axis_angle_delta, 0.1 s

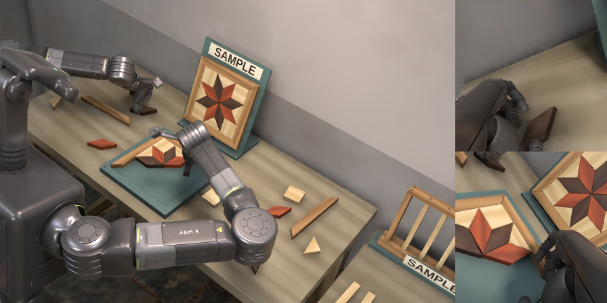R 513 -95 48, -3 5 -100, 87 50 0, 34, tips 15 13 109, 15 80 110, 6 43 74, -10 41 65, -21 39 59. L 628 202 24, 1 -3 -100, -92 -38 0, 24, tips 16 -20 107, 16 -74 108, 6 -44 74, -10 -40 66, -22 -39 60. Base. Camera -311 -770 1074, 62 41 -67, 63 -77 10

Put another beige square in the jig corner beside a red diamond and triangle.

right position: -0.4 -3.1 0.0; rotation: -0.06 0.02 -1.00 8.5; thumb: 0.0 0.0 0.0; index: 0.1 0.0 0.0; middle: 0.0 0.0 0.0; ring: 0.0 -0.1 0.0; little: 0.0 0.0 0.0
left gripper: 2.4; thumb: 0.0 0.0 0.0; index: 0.0 0.0 0.0; middle: 0.0 0.0 0.0; ring: 0.0 0.0 0.0; little: 0.0 0.0 0.0
base: 0.0 0.0 0.0
